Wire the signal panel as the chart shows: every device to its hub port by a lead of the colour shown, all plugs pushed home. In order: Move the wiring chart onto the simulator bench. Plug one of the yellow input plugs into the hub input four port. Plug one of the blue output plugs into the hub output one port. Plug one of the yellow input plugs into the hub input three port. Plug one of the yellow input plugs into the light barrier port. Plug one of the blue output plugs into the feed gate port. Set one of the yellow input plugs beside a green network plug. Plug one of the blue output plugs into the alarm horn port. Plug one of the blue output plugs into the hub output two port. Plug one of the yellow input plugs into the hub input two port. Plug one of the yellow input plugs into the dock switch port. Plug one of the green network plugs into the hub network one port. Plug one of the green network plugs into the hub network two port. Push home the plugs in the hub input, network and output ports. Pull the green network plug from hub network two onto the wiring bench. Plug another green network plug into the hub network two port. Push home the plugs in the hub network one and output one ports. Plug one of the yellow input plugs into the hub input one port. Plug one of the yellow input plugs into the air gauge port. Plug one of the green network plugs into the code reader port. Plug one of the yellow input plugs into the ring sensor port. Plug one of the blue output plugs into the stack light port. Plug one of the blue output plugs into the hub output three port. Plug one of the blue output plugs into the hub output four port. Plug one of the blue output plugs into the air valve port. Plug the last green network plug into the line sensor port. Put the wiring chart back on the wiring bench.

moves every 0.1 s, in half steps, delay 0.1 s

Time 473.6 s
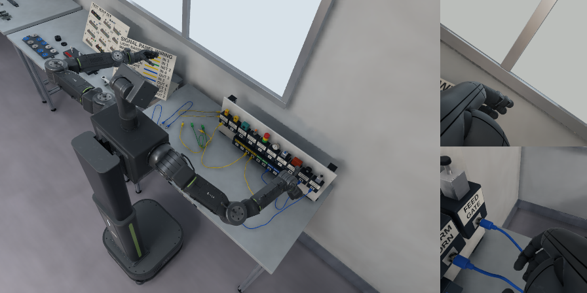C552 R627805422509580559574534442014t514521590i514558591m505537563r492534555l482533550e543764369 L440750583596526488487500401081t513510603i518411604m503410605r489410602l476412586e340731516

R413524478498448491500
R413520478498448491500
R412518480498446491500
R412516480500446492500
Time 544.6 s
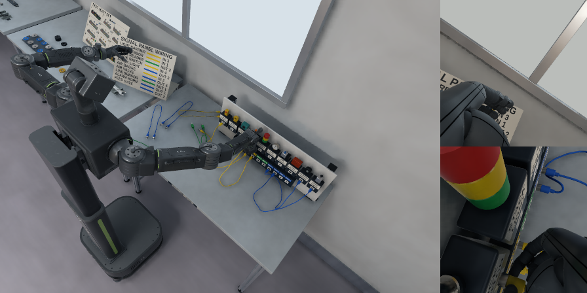C552 R578811494488562578550571451003t512526590i516547593m505537553r492536547l481535542e517745424 L404750587596526488487500401081t513510603i518411604m503410605r489410602l476412586e304731520

R501496504t501500500i500499500
R500498503t500499500i499501500
R496498498t500498500i497501499
R492498494t500497500i499502499
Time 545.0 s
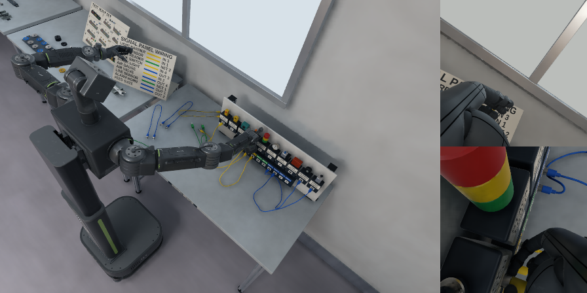C552 R579811494489562578550571451004t513526590i517548594m505537553r492536547l481535542e517745424 L404750587596526488487500401081t513510603i518411604m503410605r489410602l476412586e304731520

Rt499497500i499502499
R493498493t500492501i498511498m500499504r500498502l500499503
Rt501495500i498512498m500500505r500498503l500499502
Rt502498500i499508499m500500505r500498506l501498505
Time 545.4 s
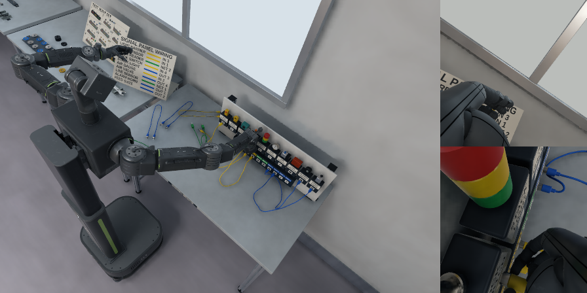C552 R578810494488562578551571451011t512521591i515552593m505537554r492536547l481535543e518744422 L404750587596526488487500401081t513510603i518411604m503410605r489410602l476412586e304731520

R500496494t501502500i500501500m500500505l500499502
R502486482m500500504l501498503
R503472465t500502500i500498500m500500503r500500502l501499502
R490462441m500500502r500500502e519456429
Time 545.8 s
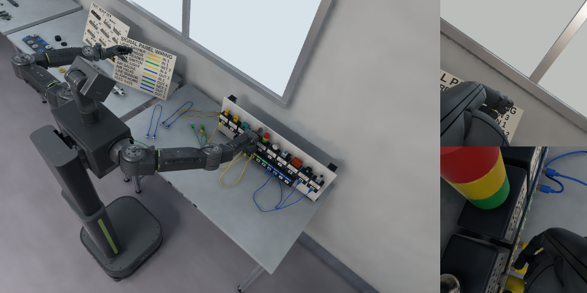C552 R578810493488562578551571451015t514520591i514559592m505537560r492534553l482533547e518744421 L404750587596526487487500401081t513510603i518411604m503410605r489410602l476412586e304731520

R470460425l500500501e518448395
R457468423r500500501l500500501e514452393
R455476432
R467484454
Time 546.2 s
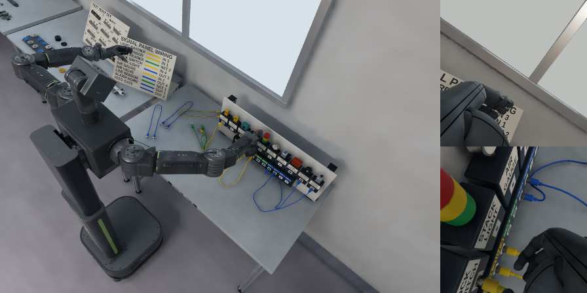C552 R576805484489562578551571451013t514521591i514558592m505537562r492534555l482532549e521737408 L404750587596526487487500401081t513510603i518411604m503410605r489410602l476412586e304731520

Rl500501501
hold
R496498496
hold
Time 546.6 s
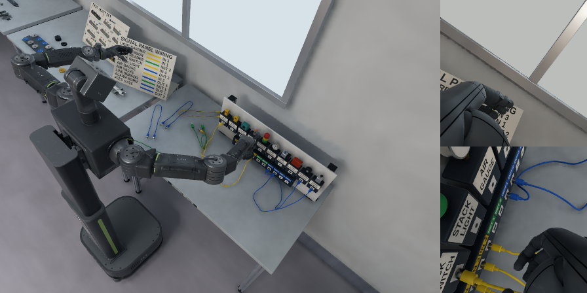C552 R572803479489562578551571451013t514521591i514558592m505537562r492534555l482533550e521734400 L404750587596526488487500401081t513510603i518411604m503410605r489410602l476412586e304731520

hold
R468480524496490493500
R435464553492478485500
R407452579488468478500
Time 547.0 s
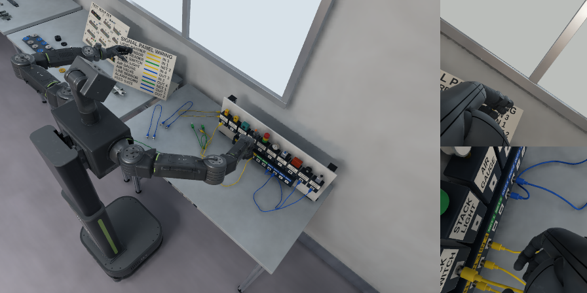C552 R570802480488563577552570451013t514521591i514558592m505537562r492534555l482533550e521734400 L404750587596526488487500401081t513510603i518411604m503410605r489410602l476412586e304731520

R392454592489464475500e498458540
R386464597489464475500
R383478597490464474500
R381488598490464474500
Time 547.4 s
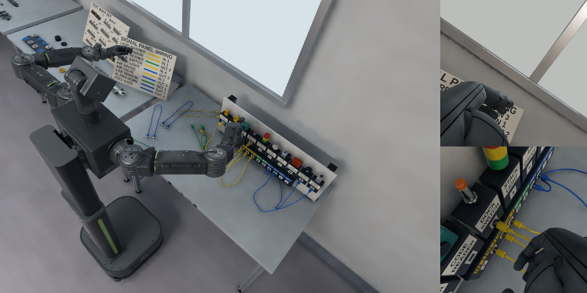C552 R554796494483569570569559458013t514521591i514558592m505537562r492534555l482533550e521728404 L404750587596526488487500401081t513510603i518411604m503410605r489410602l476412586e304731520

R381492598493464474500e488482583
R380496600494464473500e484484590
R380496600497464473500e479490594
R380500600499464472500e473494599
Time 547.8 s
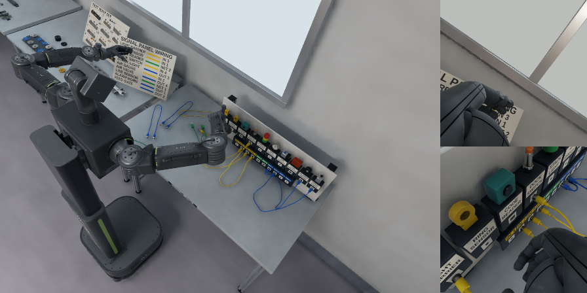C552 R537795509481575563583547470013t514521591i514558592m505537562r492534555l482533550e519725416 L404750587596526488487500401081t513510603i518411604m503410605r489410602l476412586e304731520

R380506597499464472500e468500602
R386528592500462470500e466526597
R395554584500462470500e465550590
R411586572503462470500e465584580
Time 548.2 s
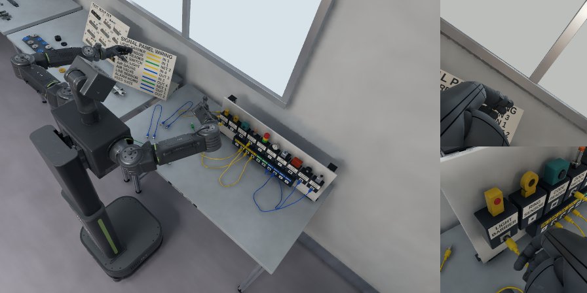C552 R519797524481579558594533487013t514521591i514558592m505537562r492534555l482533550e515725431 L404750587596526488487500401081t513510603i518411604m503410605r489410602l476412586e304731520

R425608560504464472500e464602565
R433624552507464472500e460620555
R439632546507466472500e454626544
R447638540508466474500e449632533
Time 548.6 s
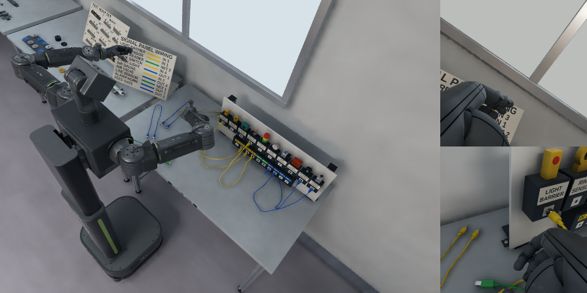C552 R507813534482581556598518506013t514521591i514558592m505537562r492534555l482533550e510738442 L404750587596526488487500401081t513510603i518411604m503410605r489410602l476412586e304730520

R457640530508468474500e443632524
R472626517508472476500
R486604505508476479500
R495568497
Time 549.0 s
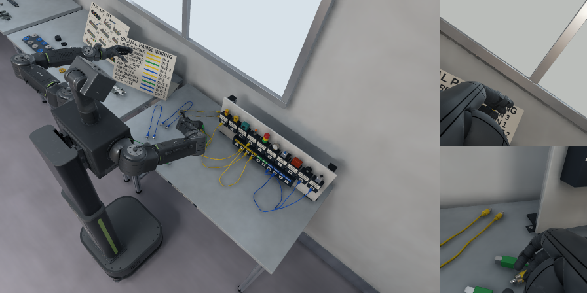C552 R501833540483581556597505523014t514521591i514558592m505537562r492534555l482533550e502757447 L404751587596526488487500401081t513510603i518411604m503410605r489410602l476412586e304731520

R500538494
hold
hold
hold
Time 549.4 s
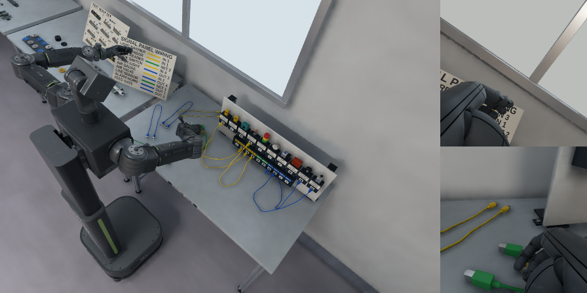C552 R501840540484581556596500528014t514521591i514558592m505537562r492534555l482533550e499764447 L404750587596526487487500401081t513510603i518411604m503410605r489410602l476412586e304731520

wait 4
R502498496
hold
hold
hold
R497502521500492500500e483516508
R494506541500484500500e468526521
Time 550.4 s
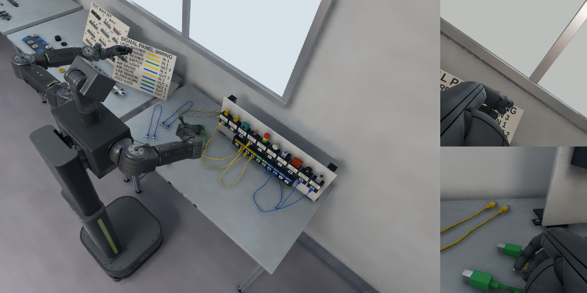C552 R501840540484581556596500527014t514521591i514558592m505537562r492534555l482533550e499764447 L404750587596526487487500401081t513510603i518411604m503410605r489410602l476412586e304731520

R492516551500482500500
R492522545500484500500
R494528532
R495530518
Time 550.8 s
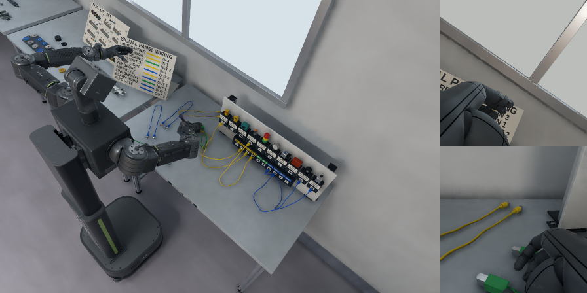C552 R500842546479581555594500535014t514521591i514558592m505537562r492534555l482533550e494767450 L404751587596526488487500401081t513510603i518411604m503410605r489410602l476412586e304730520

R497528508
R497522503
R499514501
hold
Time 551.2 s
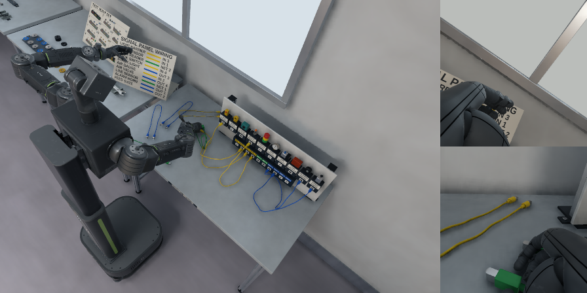C552 R500847549478581554593500537014t514521591i514558592m505537562r492534555l482533550e489771453 L404750587596526487487500401081t513510603i518411604m503410605r489410602l476412586e304730520

hold
Rt501503500i501497500
Rt501505500i501495500
hold
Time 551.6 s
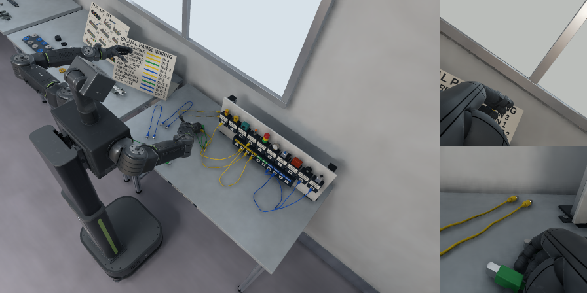C552 R499847549479581554593500537013t514521591i514558592m505537562r492534555l482533550e487771454 L404750587596526487487500401081t513510603i518411604m503410605r489410602l476412586e304730520

Ri500495500
Rt499497500i500495500
Ri500495500
Ri501495500
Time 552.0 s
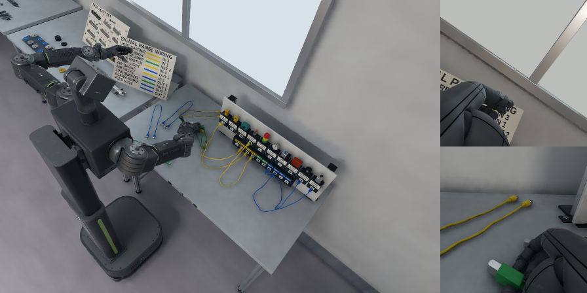C552 R499847549479582554593500537007t515524591i515551592m505537562r492534555l482533550e487771454 L404750587596526487487500401081t513510603i518411604m503410605r489410602l476412586e304731520

Ri501495500
R497502497501498501500t500499500i501495500
Rt500502500i500498499
Rt501507498i501495496m500500499r500500499l500500499
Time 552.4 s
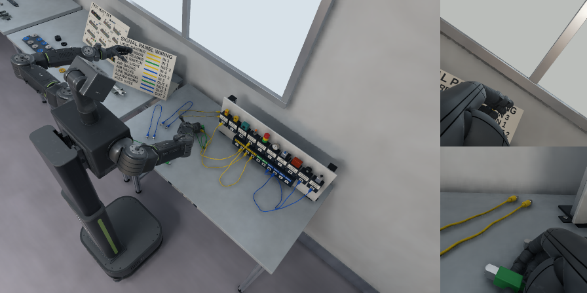C552 R499847549479582554593500537007t514522591i516546592m505537562r492534555l482533550e487771454 L404750587596526487487500401081t513510603i518411604m503410605r489410602l476412586e304731520

R500502497t501511496i502492494m500500497r500500497l500500498
Rt501511496i502490494
Ri500489494m500500497l501500498
Rt501511495m500500497r500500498l501500498
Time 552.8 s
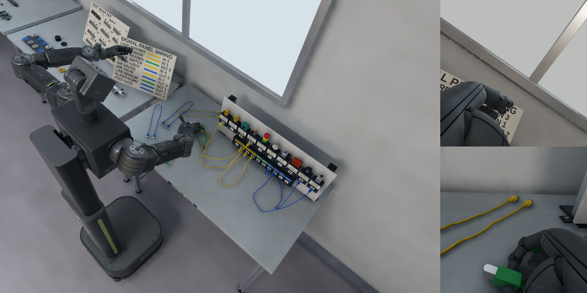C552 R499847549478581554593500538004t515525591i520546592m505537560r492534553l482533549e488771453 L404750587596526487487500401081t513510603i518411604m503410605r489410602l476412586e304731520

Ri502488493r500500498
Rm500500497r500500498l500500498
hold
R499502496t501511495i503487493m500500498r500500498l500500498
